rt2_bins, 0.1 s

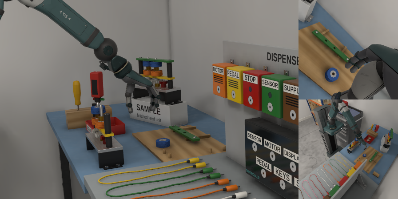R 636 -28 973, -1 0 -100, 100 -8 -1, 60, tips 15 9 124, 22 84 125, 4 85 125. Base. Camera 59 -1483 1320, 38 90 -20, 92 -40 -6

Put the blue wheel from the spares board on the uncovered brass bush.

0 141 127 114 128 128 128 96 128 128 128 128 128 128 128 128 128 128 128 128
